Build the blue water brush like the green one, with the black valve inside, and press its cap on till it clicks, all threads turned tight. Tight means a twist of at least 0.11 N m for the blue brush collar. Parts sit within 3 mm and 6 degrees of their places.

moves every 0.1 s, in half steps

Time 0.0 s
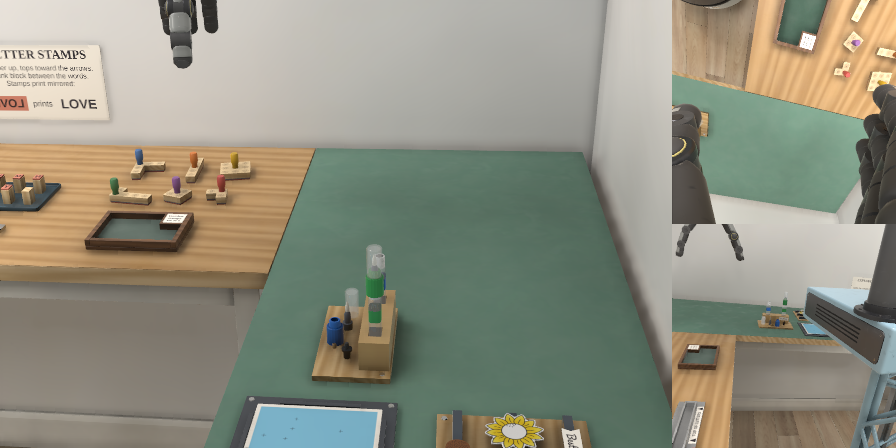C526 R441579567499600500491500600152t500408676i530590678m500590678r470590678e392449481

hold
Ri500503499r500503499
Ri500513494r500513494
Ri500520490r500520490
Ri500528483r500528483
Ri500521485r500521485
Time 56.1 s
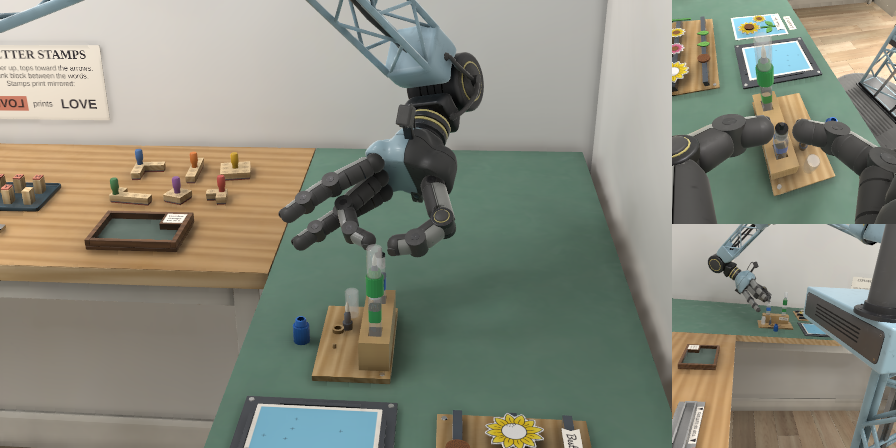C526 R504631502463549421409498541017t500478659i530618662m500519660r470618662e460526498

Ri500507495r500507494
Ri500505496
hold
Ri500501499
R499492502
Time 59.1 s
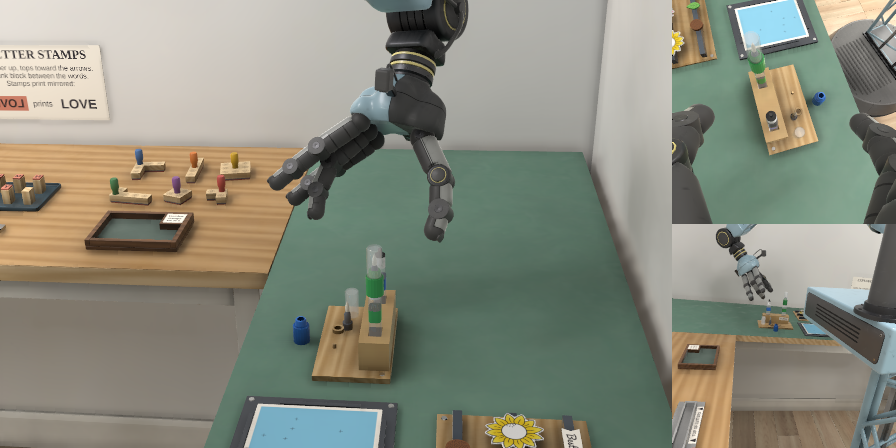C526 R503621507472576441409499542130t500421676i530624657m500574678r470624657e454502484

R487494500520506492500t500507499m500490500
R486494497520508490500t500507500m500489500
R481496497520510490500t500507500m500489500
R480496499520512490500t500508500m500489500
R479498497521514488500t500508500m500489500
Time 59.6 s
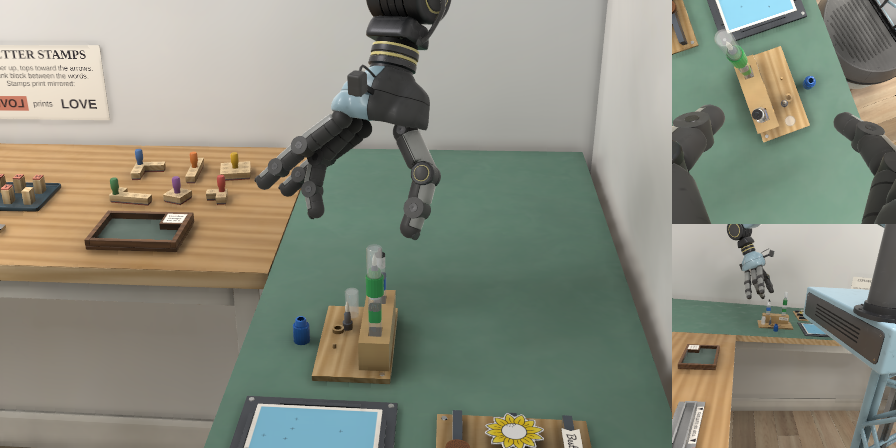C526 R499621507475587458413499549104t500431676i530624657m500558678r470624657e449490474

R478502496524518487500t500508500m500488500
R476504495524520487500t500509500m500488500
R475504497523520485500t500509500m500488500
R475506497523522485500t500509500m500489500
R474508494521522484500t500509500m500489500
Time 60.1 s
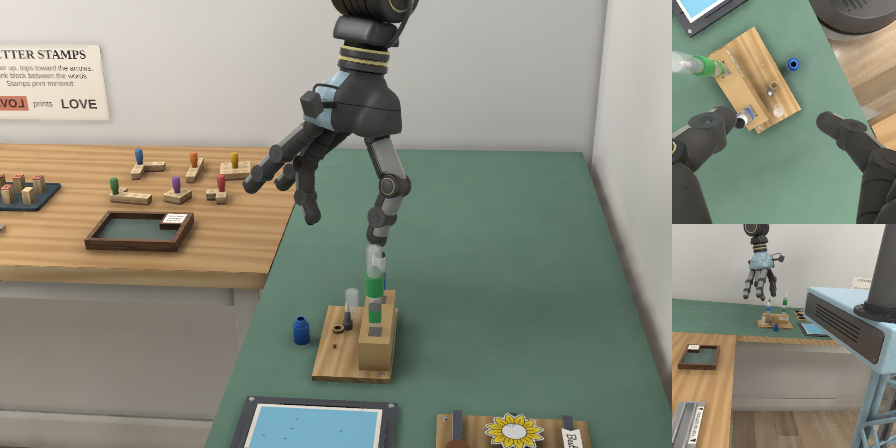C526 R492622507483597481424499565074t500443676i530624657m500541678r470624657e442478463

R475512492522524482500t500509500m500488500
R476514495520524481500t500509500m500488500
R477514493520522481500t500510500m500488500
R479516492519522480500t500511500m500488500
R482516491517520479500t500512500m500495500
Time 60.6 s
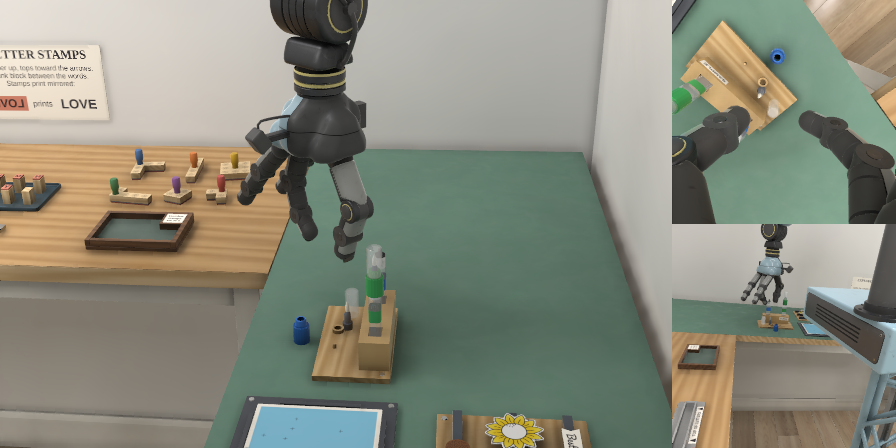C526 R487627505499600500440500580043t500457676i530624657m500523678r470624657e433469456

R484516492517518479500t500512500m500495500
R486518493515518478500t500512500m500497500
R489518490512516479500t500513500m500497500
R493518492511512481500t500513500
R495518493511510481500t500503499m500494499
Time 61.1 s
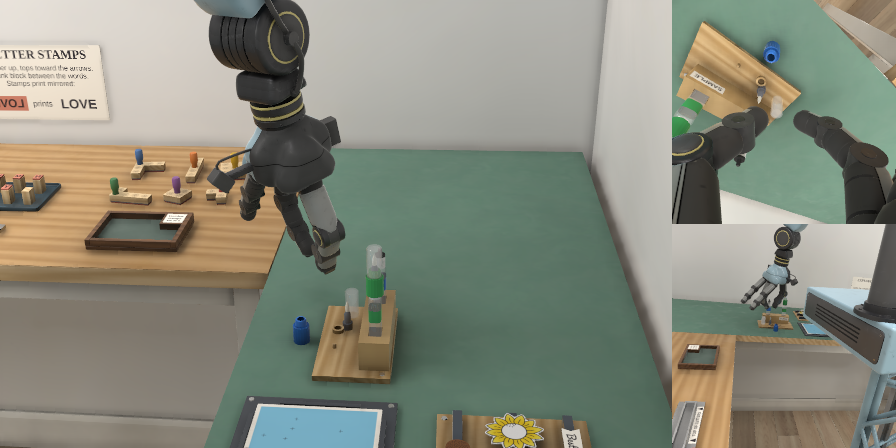C526 R485631503518598511452499588022t500474676i530624657m500519678r470624657e426463460

R497518492511508483500t500510496i500495504m500482493r500495504
R499516493508506484500t500503500i500501500m500501500r500501500
R502516492507506486500t500504499i500501500m500498499r500501500
R501514494507504486500t500501501i500503498m500510503r500503498
R503510495506502487500t500501501
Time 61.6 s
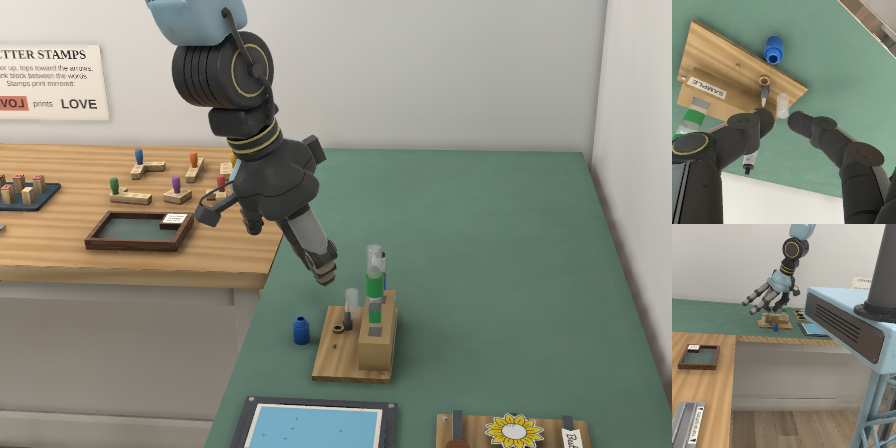C526 R485636502532593517457499590013t500479675i530625657m500515677r470625657e422463474

R503508495503500488500
R503506495m500502501
hold
R501500498
hold
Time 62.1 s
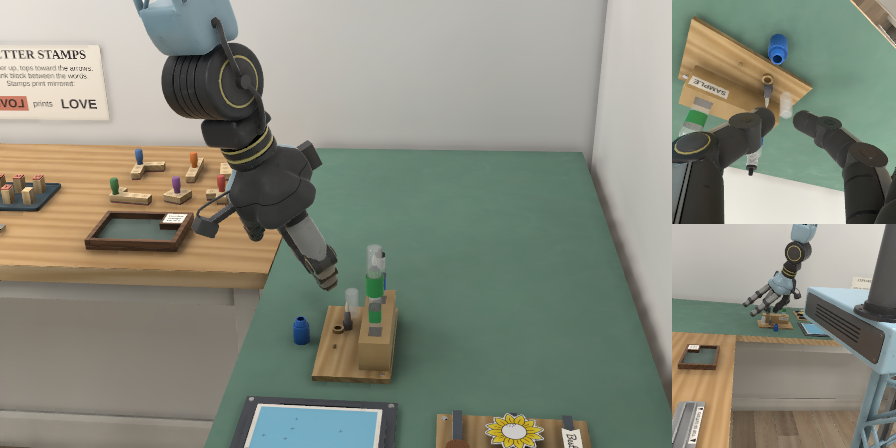C526 R486636501536592518456500590017t500479676i530625657m500519678r470625657e421464480

R502502501
R515512496
R529522492498502499500
R534526490
R529524494
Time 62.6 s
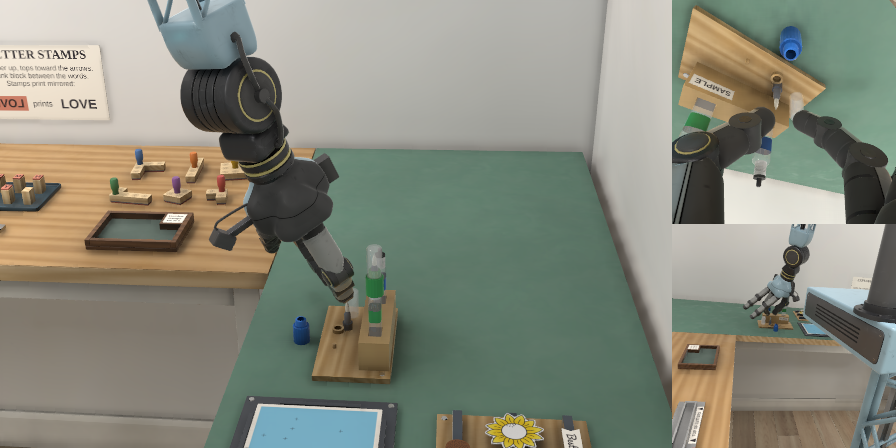C526 R491641500536592517457501590017t500479676i530625657m500519678r470625657e426468481

R519514494501502498500
hold
hold
hold
R498512499
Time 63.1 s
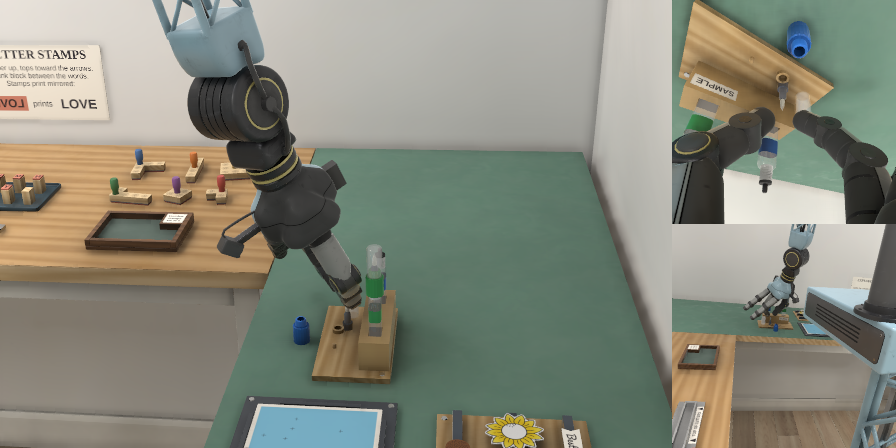C526 R493642499537591517458500591017t500479676i530625657m500519678r470625657e428470481

R498524499497500501500
R500532500
R500532500
R501528498
R503522499
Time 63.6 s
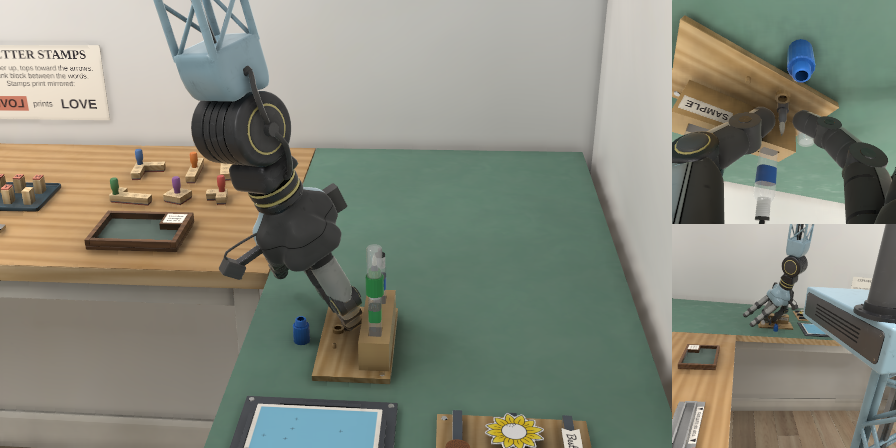C526 R493650499537592516458501591017t500479676i530625657m500519678r470625657e432475486

R503514499
R502506501
R500502500
hold
hold
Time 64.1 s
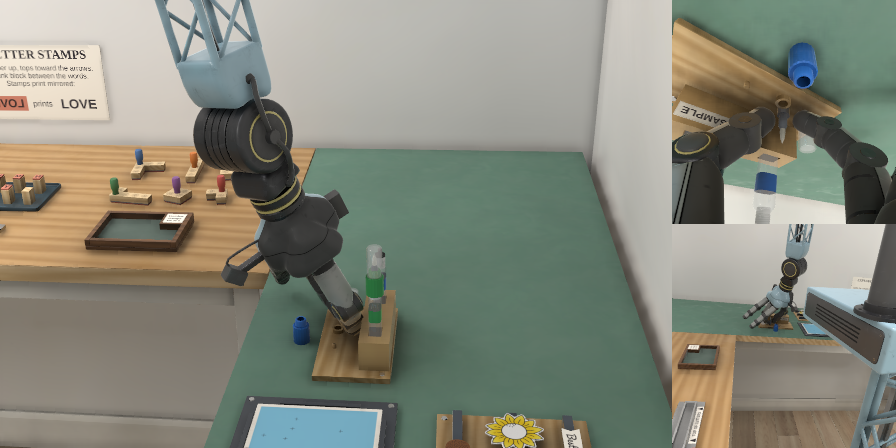C526 R493652499537592516458502591017t500479676i530625657m500519678r470625657e433477488

hold
Rt500504500m500496500
Rt500505500m500495500
Rt500505500m500495500
Rt500505500m500495500
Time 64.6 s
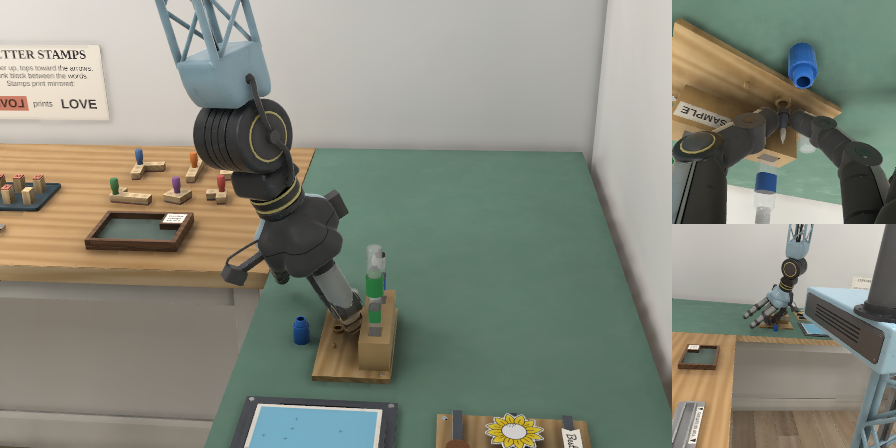C526 R493652499537592516458502591007t500484676i530625657m500514678r470625657e433477488

Rt500505500m500495500
Rt500501500m500499500
Rt500503499i500498501m500495498r500498501
Ri500496504r500496504
R500490500500498500500t500504498i500494505m500493497r500494505
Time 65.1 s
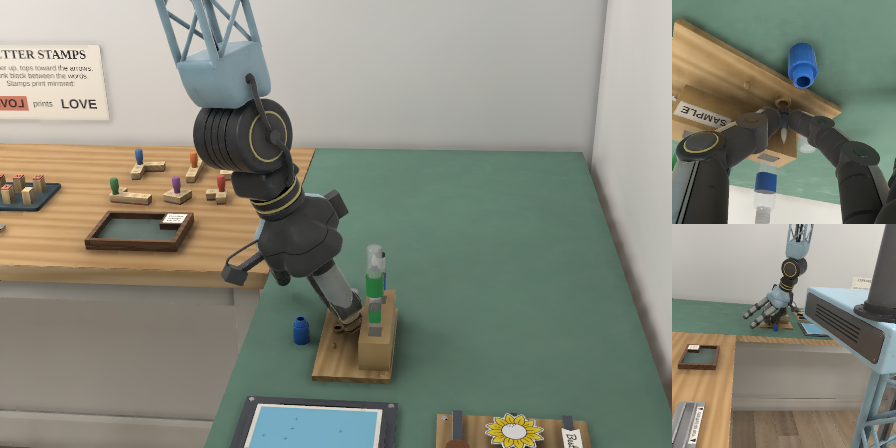C526 R493651499537592516458502591004t500485676i530622659m500513678r470622659e433477488

R500470500i500492506m500494498r500492506
R500446500502494501500
R498422504502490501500i500494504r500494504
R498420504502488501500i500496503r500496503
R498432504502490501500
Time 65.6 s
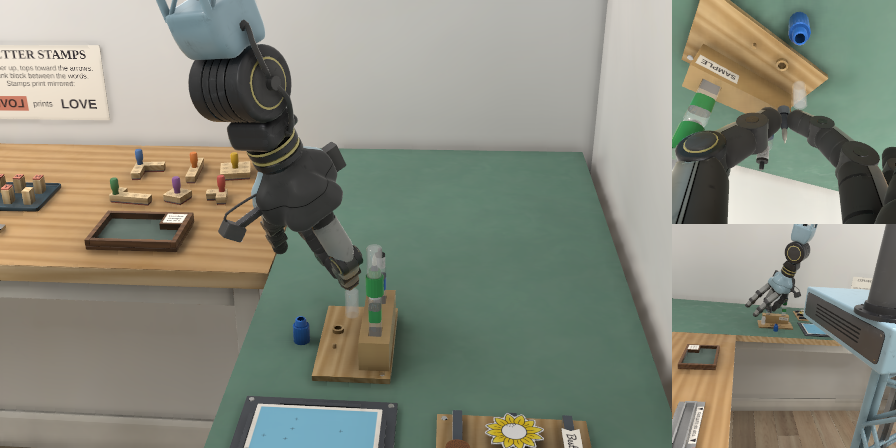C526 R493635500535591519451501587004t500486676i530613666m500513678r470613666e426466474

R501446503502492501500
R501448503502492501500
R510456503502492501500
R525470499502494501500
R535480497504494502500
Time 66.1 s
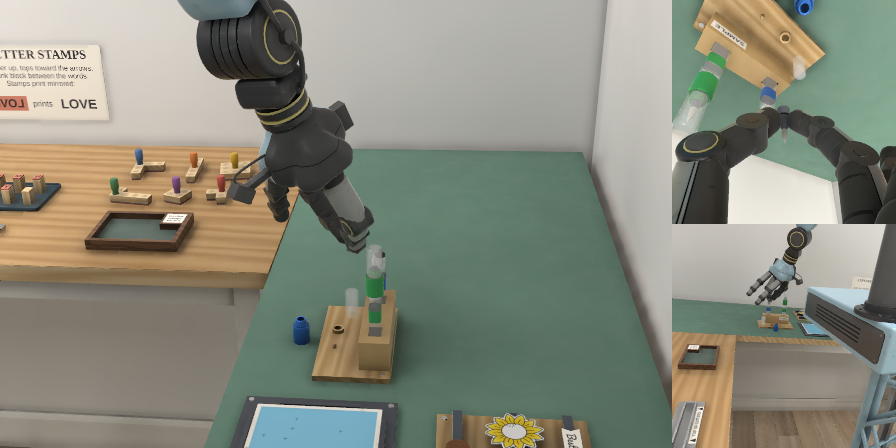C526 R496624500533592522446499584004t500486676i530612667m500513678r470611667e422460456

R538482496504494502500
R536488495502494501500e520516441
R533496496e520518463
R522502500502498501500e515512478
R511502496e509506491
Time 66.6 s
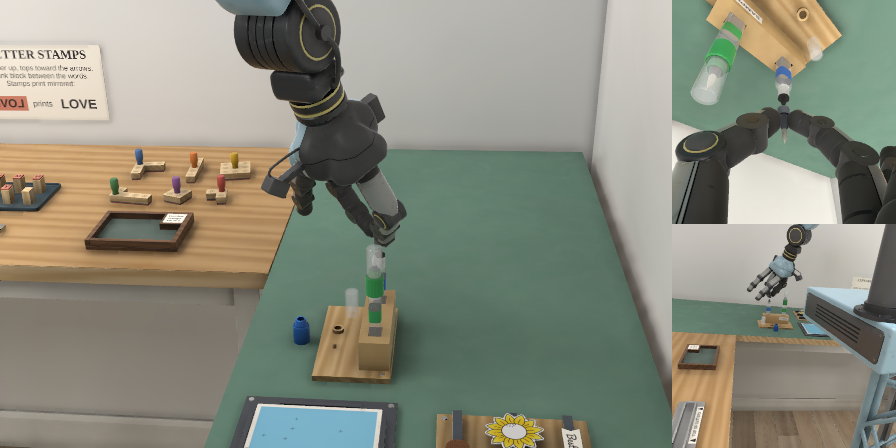C526 R504622499531592525443497582004t500486676i530611667m500513678r470611667e427464442

Re504502497
hold
hold
R500504500504500502500
R499508502505500503500
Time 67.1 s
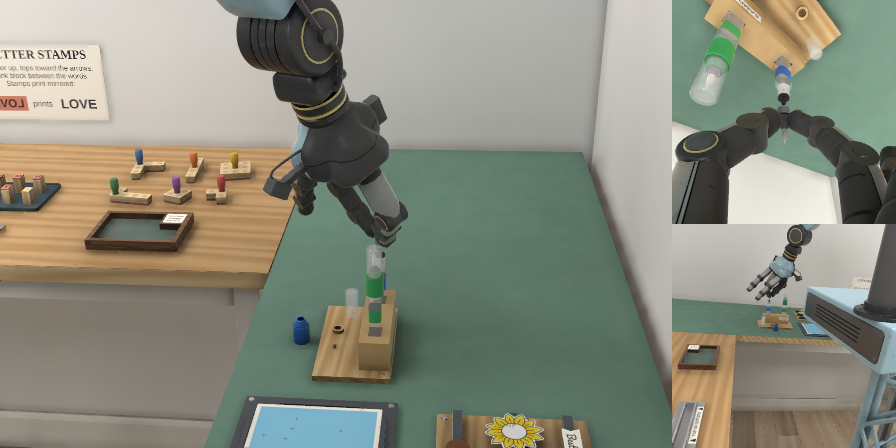C526 R504623500531592526443496582004t500486676i530611667m500513678r470611667e428465441

hold
hold
hold
hold
R499502497
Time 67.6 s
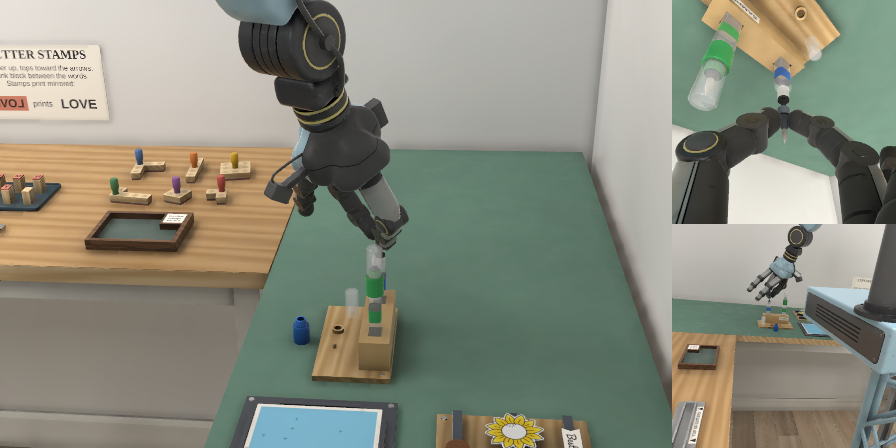C526 R504623500530591527443495582004t500486676i530611667m500513678r470611667e429466439

R498504499
R500506500
R500508500
R500508500
R500508500
